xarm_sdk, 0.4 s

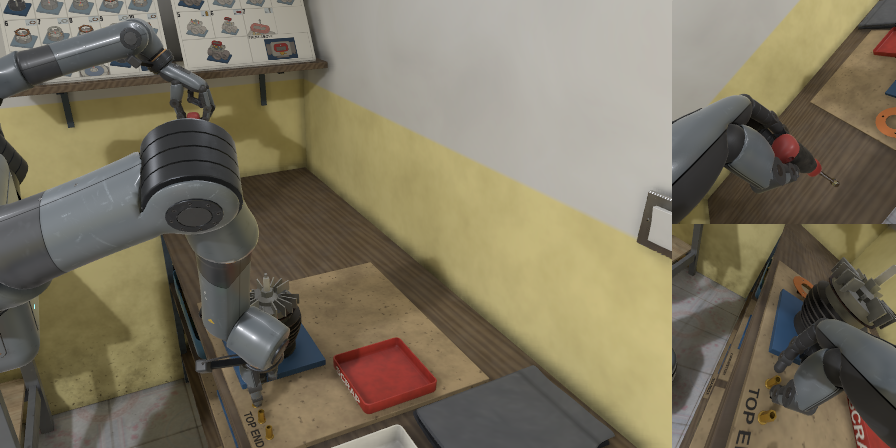R 431 -110 42, 0 0 -100, 30 95 0, 6, tips 16 31 123, 25 62 124, 6 44 74, -13 40 66. L 499 447 398, 0 0 -100, -94 34 0, 20, tips 16 -27 124, 25 -67 125, 6 -60 123, -14 -43 57. Base. Camera 223 -862 738, 40 81 -43, 89 -45 -2
right.set_servo_cartesian([431.2, -109.6, 41.9, 179.8, -0.1, 162.5])
right.set_gripper_position(54)
right.move_thumb(16.3, 30.6, 123.3)
right.move_index(24.9, 62.5, 124.4)
right.move_middle(5.6, 44.0, 74.4)
right.move_ring(-13.1, 40.5, 66.3)
left.set_servo_cartesian([499.4, 447.2, 398.0, 179.8, 0.2, -110.0])
left.set_gripper_position(176)
left.move_thumb(16.0, -27.4, 123.5)
left.move_index(25.3, -67.2, 124.9)
left.move_middle(5.6, -60.3, 123.0)
left.move_ring(-13.6, -43.1, 56.7)
base.move(0.0, 0.0, 0.0)

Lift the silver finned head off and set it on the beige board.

right.set_servo_cartesian([430.6, -110.3, 96.7, 179.8, -0.1, 162.5])
right.set_gripper_position(59)
right.move_thumb(16.4, 30.4, 123.3)
right.move_index(25.0, 62.6, 124.4)
right.move_middle(5.6, 44.1, 74.4)
right.move_ring(-13.3, 40.4, 66.8)
left.set_servo_cartesian([499.0, 447.3, 398.4, 179.8, 0.2, -110.0])
left.set_gripper_position(44)
left.move_thumb(19.1, -41.6, 119.8)
left.move_index(24.4, -54.8, 121.0)
left.move_middle(4.6, -58.7, 122.3)
left.move_ring(-13.5, -43.2, 56.7)
